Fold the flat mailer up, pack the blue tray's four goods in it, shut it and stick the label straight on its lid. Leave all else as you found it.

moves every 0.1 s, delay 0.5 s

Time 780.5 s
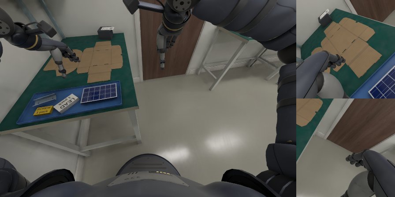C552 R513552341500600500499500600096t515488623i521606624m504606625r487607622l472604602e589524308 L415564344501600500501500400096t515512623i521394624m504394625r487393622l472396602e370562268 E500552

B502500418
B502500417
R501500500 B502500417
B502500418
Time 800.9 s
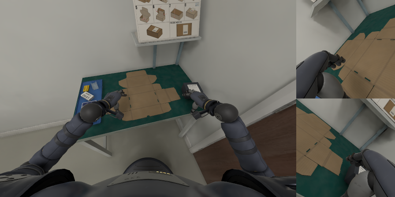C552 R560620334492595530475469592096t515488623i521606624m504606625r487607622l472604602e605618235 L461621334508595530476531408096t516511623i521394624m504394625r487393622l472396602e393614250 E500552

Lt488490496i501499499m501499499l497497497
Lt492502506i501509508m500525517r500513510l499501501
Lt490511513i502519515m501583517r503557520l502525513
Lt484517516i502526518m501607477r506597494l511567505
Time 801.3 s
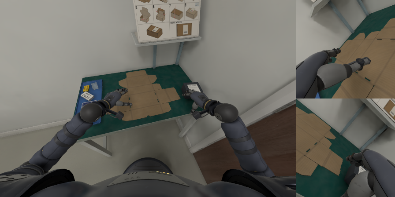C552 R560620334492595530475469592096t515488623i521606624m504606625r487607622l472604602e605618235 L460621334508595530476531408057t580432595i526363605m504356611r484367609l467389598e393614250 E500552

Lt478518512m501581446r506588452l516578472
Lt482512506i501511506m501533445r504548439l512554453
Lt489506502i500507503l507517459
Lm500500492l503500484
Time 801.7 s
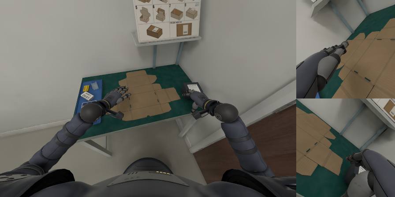C552 R560620334492595530475469592096t515488623i521606624m504606625r487607622l472604602e605618235 L460621334508595530476531408028t559399577i527360602m504353608r483360603l461382591e393614250 E500552

Lt500502501m500500497r500499496l501499494
Rt507504501i500503499m500501500 Ll500499497
Rt537527501i501509496m500509499r500504499 Lt500502500
Rt558557487i503525486m500522495r499513495l497504497
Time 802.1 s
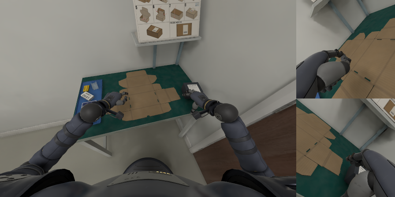C552 R560620334492595530475469592096t515488623i521606624m504606625r487607622l472604602e605618235 L460621334508595530476531408000t536418594i529385619m505460573r490463573l475463573e393614250 E500552

Rt551582467i505531479m500539482r496528485l494509493
Rt512589453i505530475m500536479r495531480l490516486
Rt487564462i503516485l491516485
Ri501504496m501508493r499509492l494508492
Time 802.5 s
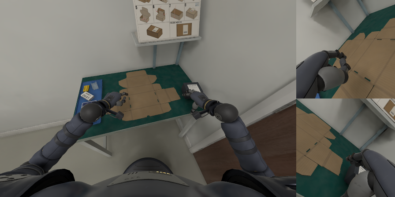C552 R560620334492595530475469592096t516489623i521606624m504606625r487607622l472604602e605618235 L460621334508595530476531408000t533421595i529390621m506460565r490462559l478463556e393614250 E500552

Rt487510496i501501499m501499501l497503497
Rt494498506i501491508m500468519r501487510l499499500
Rt491489513i502481515m500414514r503444520l502475513
Rt484483516i502474518m501394471r506404494l511433505
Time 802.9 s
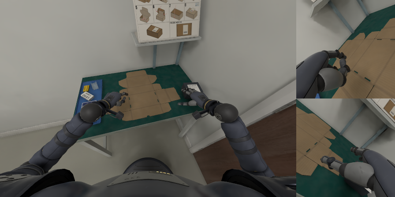C552 R560620334492595530475469592057t580568595i526637605m504644611r484633609l467611598e605618235 L460621334508595530476531408000t532422594i529390621m506460564r490462558l478463555e393614250 E500552

Rt478482512m501423444r506411454l516422472
Rt481488506r504451439l512446453
Rt490493502i500493503m500497479l508483461
Rm500500493r500501486l503500484
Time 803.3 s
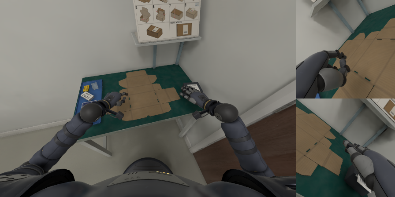C552 R560620334492595530475469592026t559601577i527640602m505644610r483639603l461618591e605618235 L460621334508595530476531408000t532422594i529390621m506460564r490462558l478463555e393614250 E500552

Rt500498501m500501495r500501496l501501494
R496505513500499501500t500498500l501500498 L494504508500498500500
R489513533500497502500l500500498 L484512519499496501500
R484518547500496503500l500500498 L478518527498495501500
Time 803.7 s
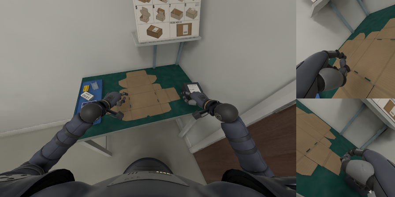C552 R560620334492595530475469592000t536582594i529615619m505539573r490536574l475537574e605618235 L460621334508595530476531408000t532422594i529390621m506460564r490462558l478463555e393614250 E500552

R483519550500495502500 L476519529498494501500
R482518549501496501500l500501499 L476518527498493500500
R482518549501497500500 L476517525499493500500
R482518549501497499500 L477519524499494500500
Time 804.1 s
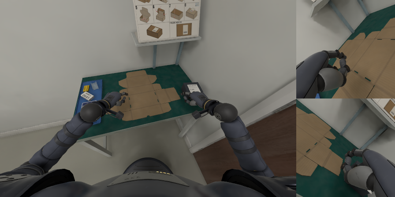C552 R559621337491595530475469592000t533579595i529610621m505540564r490537559l478537557e605618237 L460621335507595530477531408000t532422594i529390621m506460564r490462558l478463555e393614250 E500552

R482517549502497499500 L477520524499494500500
R483518546501498498500 L480521522499494500500
R484520541500499497500 L483522518500495501500
R488525532498499496500 L487525513499496501500
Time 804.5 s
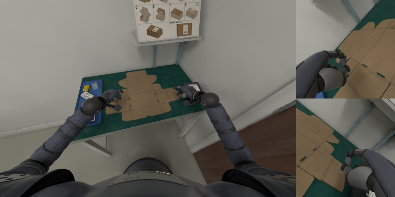C552 R552629357486595529470468590000t533578594i529610621m505540564r490537559l478537555e598620254 L450629346504596527485527405000t532422594i529390621m506460564r490462558l478463555e393613252 E500552

R493531522496499496500 L492528508498497500500
R498526512497499497500 L497522504
R499513504 L499510501499499500500
hold
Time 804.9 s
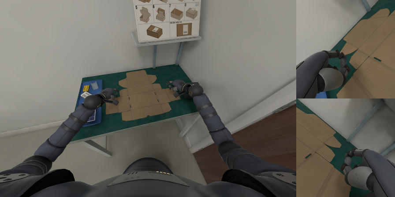C552 R545637377487595529466469589000t533578594i529610621m505540564r490538559l478537555e588619271 L440638357502597525493525403000t532422594i529390621m506460564r490462558l478463555e394614254 E500552

hold
R501501501 L500501500
R501511506500501499500 L502511502
R501520510 L504520504499499499500
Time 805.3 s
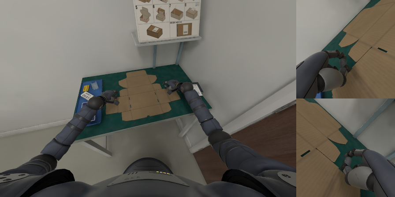C552 R541649388492597524463475589000t533578594i529610621m505540564r490538559l478537555e581616280 L436649361500597523497523403000t532422594i529390621m506460564r490462558l478463555e397616254 E500552

R500520507499500499500 L503520503
R501514503499499499500 L501514501500499500500
R501507500 L500508499
Ri500499501 L500504499i500501501
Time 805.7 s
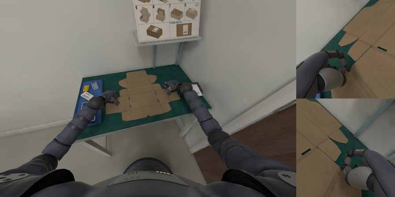C552 R541650388492597525463474589000t533578594i529610621m505540564r490538559l478537555e581616280 L436649361500597523498523403000t532422594i529390621m506460564r490462558l478463555e398616255 E500552

hold
Li500503502
R500503499i499497501 L501503500i500504502
R498502495498498500500 L505502497499500500500
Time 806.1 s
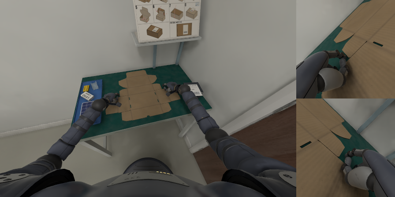C552 R542657391493597524463475589000t533578594i529611621m505540564r490538559l478537555e578616282 L437656362501598522499522402000t532422594i529389621m506460564r490462558l478463555e401618255 E500552

R497500491498495500500i500496501 L510501494500501499500i500503501
R499500489499495500500 L510501492500501498500i501503501
R502500488499496500500 L507501488
R506501481498495500500i501496502 L506500480499501500500i501504501
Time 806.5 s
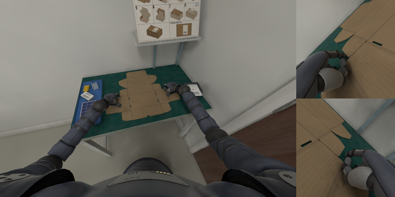C552 R542657391493597525462475589000t533578594i529612621m505540564r490538559l478537555e579616283 L437657362501597523500523403000t532422594i529388621m506460564r490462558l478463555e401619255 E500552

R509501473497493500500 L506500471499503501500i502505501
R510500469498493501500 L506500467499504501500e487495477
R510501468498493501500i502495502 L506500466499504501500i502505502e487493477
R510502468498493501500e520502476 L506500466499505502500i502505502e488493478
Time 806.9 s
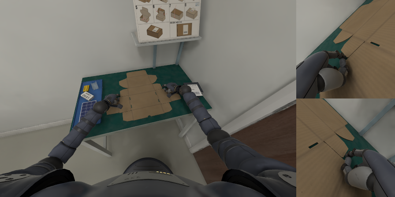C552 R541656388491597523458475587000t533578594i528611621m505540564r490538559l478537555e581616281 L440657360502597524500524403000t532422594i528388621m506460564r490462558l478463555e402620252 E500552

R509502468499493501500 L506501467498505502500
R509502468499493501500i502496501 L505500467498506503500
R509502468498493501500i503496501 L505500466497507503500i502504501
R509502468499493501500i503496501 L505499467496508503500
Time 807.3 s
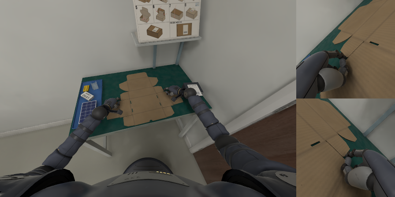C552 R544656378489597521452476584000t533578594i528611621m505540564r490538559l478537555e589617274 L442656349502597524497524403000t532422594i528390621m506460564r490462558l478463555e399619244 E500552

R509502469500494501500i503496501 L505499469495508503500
R506504476502495502500i503496501 L504498477494507503500
R503505485504497503500 L502498485494505502500
R501505493503498502500 L501500493496503501500
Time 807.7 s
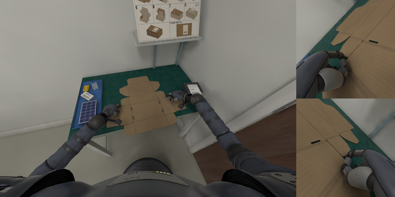C552 R549656365485597519445476580000t533578594i528610621m505540564r490538559l478537555e598618263 L444656335501597523490523403000t532422594i528391622m506460564r490462558l478463555e394617234 E500552

R500503497 Li503502501
hold
Li503502501
R499499498501499500500 L501499500498502500500
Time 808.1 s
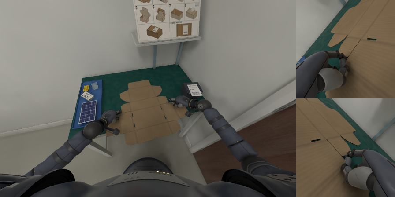C552 R552657353481596519439474575000t533578594i528609621m505540564r490538559l478537555e606616254 L445655323499598518480517404000t532422594i528392622m506460564r490462558l478463555e389612229 E500552

R499488496507497502500 L503486505495504501500i503501500
R498477492513495504500 L505473509492507501500
R492480480513492504500 L507474512489509500500
R485490467510489502500 L510482512488510498500
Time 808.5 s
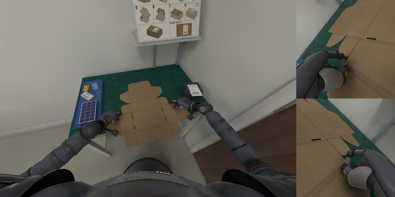C552 R553657351479595522439470573000t533578594i529610621m505540564r490538559l478537555e607615251 L445655321498599515478514404000t532422594i528391622m506460564r490462558l478463555e387610229 E500552

R484497460508488501500i501504499 L510490514487511497500i501496499
R484500457507488502500i498504499e507494470 L510495516487511496500i498497499
R484501456505488503500e503497470 L510496517487512496500
R484501456504488503500 L510497518488513495500
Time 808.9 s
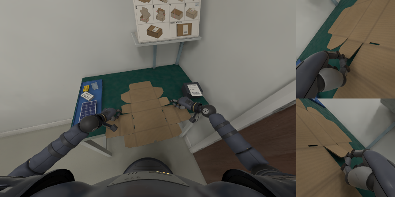C552 R552651349474591532438459566000t533578594i528604623m505540564r490538559l478537555e609614247 L446648323498600507472506404000t532422594i528396623m506460564r490462558l478463555e385608236 E500552

R484502457504488504500 L510498518489514494500
R482504456503488505500 L509499518489514494500
R481505456501489507500 L509499517490514494500
R480506455500490509500 L509499518492515493500
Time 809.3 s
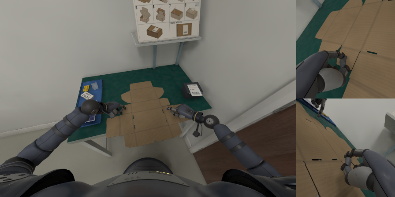C552 R545650331466586537429450549000t533578594i530609622m505540564r490538559l478537555e614611235 L451644328503599488456490411000t532422594i530390621m506460564r490462558l478463555e385606252 E500552

R478510455500491512500 L509501518493516492500
R476514455499494513500 L509501518494516492500
R473519457497498514500 L510503518496517493500
R470523460496501514500 L510506517498517494500
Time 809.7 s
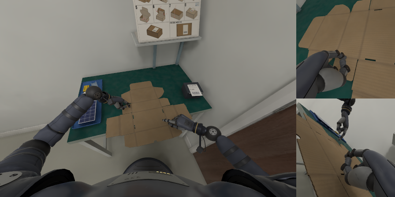C552 R537651312454582534425443534000t533578594i529610622m505540564r490538559l478537555e613610222 L456643336506595470437480425000t532422594i529390621m506460564r490462558l478463555e391606266 E500552

R468527465495505512500e461507472 L506514515499518495500
R467529470493508510500 L502520513500518496500
R468530482491512507500 L501524511501518496500
R471527495491515505500 L500522510502517496500
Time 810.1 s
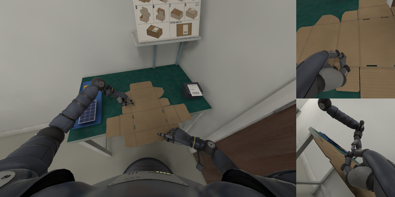C552 R527655292437572528433431527000t533578594i529610622m505540564r490538559l478537555e604613208 L460643343508591458419482444000t532422594i529390621m506460564r490462558l478463555e400605279 E500552

R477519510491516503500e470506495 L499514506501511497500
R483507519492516502500e481504499 Li497501501
R489484518494513503500e489498493
R492465513497509504500e495493488 Li496503502
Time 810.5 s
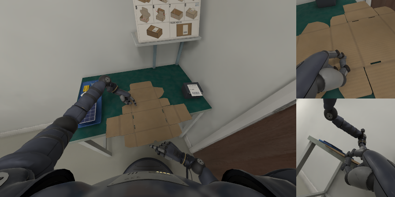C552 R513666278427562529449423539000t533578594i529610622m505540564r490538559l478537555e586617195 L462650349503589455406488468000t532422594i529390621m506460564r490462558l478463555e410603290 E500552

R495460516506503502500e500498496
R497465523514498500500e501506509 Li495503501
R496472532517494502500e501515525 Li495503501
R493477537515492505500i500501499e500521537 Li494503501
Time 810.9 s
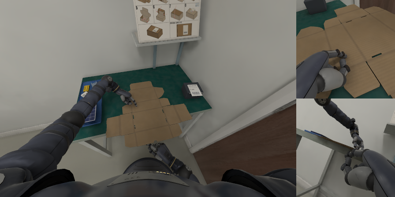C552 R503672283432563538465427558000t533578594i529609622m505540564r490538559l478537555e572619192 L462653352504590456402495481000t532422594i532388620m506460564r490462558l478463555e417601296 E500552

R492479541512493502500e503521542 Li494504502
R492481543510495498500i500503499e505518543 Li493504502
R491486544506499496500i499503499e504514541
R491492544502502495500i499503499 Li493504501
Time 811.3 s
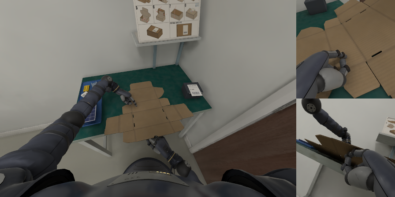C552 R501656292431556546468419550000t533578594i529609622m505540564r490538559l478537555e571619191 L462653352504590457402495481000t532422594i532389621m506460564r490462558l478463555e417601296 E500552

R491496544501503493500i499503499 Li492504501
R492499545503504491500
R492502546505503488500i498504499
R493505547506501486500e506502549 Li492505502
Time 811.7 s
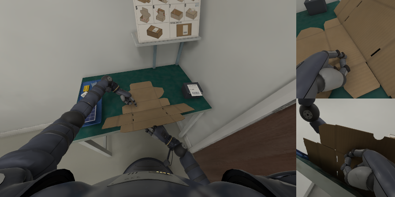C552 R497647309426547549465412532000t533578594i530608622m505540564r490538559l478537555e572627208 L462652352504590457402496481000t532422594i531389621m506460564r490462558l478463555e417601296 E500552

R493506547505501486500e506499551
R493507544503501488500e503497547 L499509501500500504500
R494506530500499492500e504495536 L497511506500503500500
R497505516497497496500i498497501e508494525 L496512511501506494500
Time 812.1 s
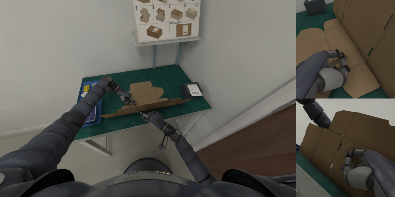C552 R493646328434552554457415529000t533578594i530611621m505540564r490538559l478537555e572632225 L462652352504590457402496481000t532422594i530389621m506460564r490462558l478463555e417601296 E500552

R499506509494498499500e507495517 L495512515504506492500
R499507507493499502500i499497501e504497512 L494511516507504491500i492506503
R497508505493502503500e499499507 L494511514509501491500i493507503
R496508504493503503500i499496502e496501502 L495510511508498493500i494508503
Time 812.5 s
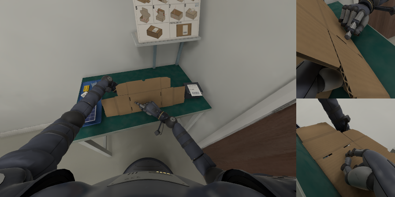C552 R491648347444559558442422523000t533578594i529613620m505540564r490538559l478537555e572632246 L462652352505590457402497483000t532422594i529390621m506460564r490462558l478463555e417601296 E500552

R497505503495503502500i499495502e496501501 L496508507505498497500i495506502
Re499500501 Li495507502
Ri499494502
Ri498494502 Li496508503
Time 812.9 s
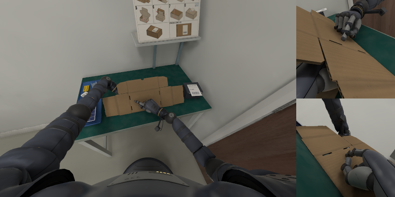C552 R490650349442563552441424527000t533578594i529612620m505540564r490538559l478537555e574630254 L461655358517591463402515492000t532422594i527388621m506460564r490462558l478463555e424596302 E500552

Ri498493502 Li496509503
Ri498493503 Li496510503
Li496510503
Ri498493503 Li496510503
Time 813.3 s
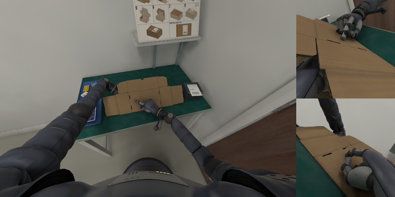C552 R489651350442564550444424533000t533578594i529612620m505540564r490538559l478537555e573630254 L461657360524592468403523493000t532422594i527388621m506460564r490462558l478463555e426595303 E500552

Ri498492503
Li497510503
Ri498492503
Ri498491503 Li497511503
hold
hold
Li496511504
hold
Ri497491503
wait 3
Ri498490503
hold
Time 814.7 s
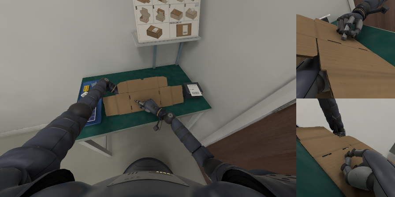C552 R489651350442564550445423533000t533578594i529610621m505540564r490538559l478537555e573630254 L461656360524592469403523493000t532422594i529390621m506460564r490462558l478463555e426595304 E500552

hold
hold
hold
Li496512503
hold
hold
hold
hold
hold
hold
Ri497490503
hold
hold
hold
hold
hold
hold
Li497511504
Ri498491503
hold
hold
hold
Li496511503
hold
hold
hold
hold
hold
hold
Ri497490503
hold
hold
hold
Ri498490503
hold
hold
hold
hold
hold
Li495511503
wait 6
Li496511503
hold
hold
hold
R501505500498500500500
R502500490496500504500
R503495479494500508500
R504493471494500509500
R505494468494501509500i499496501
R505496468495501508500i500499501
R505498470496500507500i500501500e505500470
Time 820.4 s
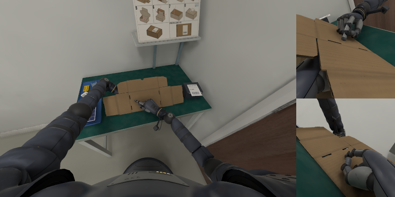C552 R489651350441564550445423533000t533578594i529609621m505540564r490538559l478537555e573630254 L461656360524592469403523493000t532422594i529390621m506460564r490462558l478463555e426595303 E500552

R503499482i502509497e504499482
Li496511504
R499500501i502508497
hold
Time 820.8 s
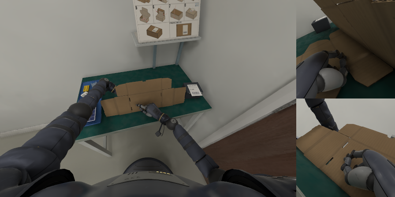C552 R490648338434560545455420540000t533578594i527600624m505540564r490538559l478537555e575631242 L461656360524592468403523493000t532422594i529390621m506460564r490462558l478463555e426595303 E500552

hold
Ri500502499
Ri500502499
R499502501
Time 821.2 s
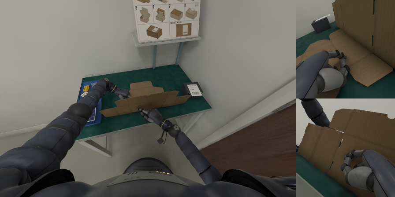C552 R492647330430557543460419543000t533578594i528606623m505540564r490538559l478537555e577631234 L461656360524592469403523493000t532422594i529390621m506460564r490462558l478463555e426595303 E500552

Ri500501500
R500501501
hold
Li495511503
R500499496499501501500i499500500 L498500498499497499500
